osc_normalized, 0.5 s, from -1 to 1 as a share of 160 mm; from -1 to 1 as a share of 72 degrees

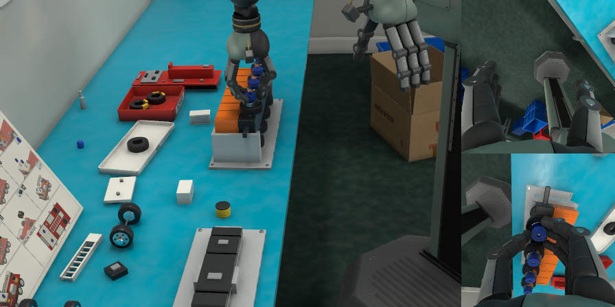R 494 -114 160, 0 0 -100, 91 -41 0, 23, tips 0 -20 145, 23 14 146, 0 21 148, -23 15 146. L 420 243 318, 0 0 -100, 0 -100 0, 126, tips 0 76 145, 23 -74 147, 0 -74 147, -23 -74 147. Base. Camera 1194 1143 808, -40 -78 -49, -87 49 -7

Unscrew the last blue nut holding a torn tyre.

[0.007, 0.005, 0.000, 0.008, -0.001, -0.712, 0.49, 0.000, -0.043, 0.000, 0.000, 0.046, 0.001, 0.000, 0.038, -0.001, 0.000, 0.043, 0.000, 0.001, -0.002, 0.000, 0.000, 0.000, 0.000, -1.00, 0.000, 0.000, 0.000, 0.000, 0.000, 0.000, 0.000, 0.000, 0.000, 0.000, 0.000, 0.000, 0.000, 0.000, 0.000]
